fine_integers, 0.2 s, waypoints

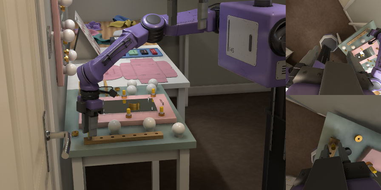R 658 -114 44, 7 2 -100, 34 -94 0, 31. L 420 180 453, 0 0 -100, 46 -89 0, 94. Base. Camera 968 1364 662, -31 -90 -31, -94 33 -2
65760,-11366,4432,-30818,-5339,-1175,3136,42013,18006,45318,30483,7488,11,9400,0,0,0

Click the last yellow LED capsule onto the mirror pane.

65759,-11380,3654,-30821,-5325,-1204,3136,41982,18014,45328,30481,7488,14,9400,-1,0,0
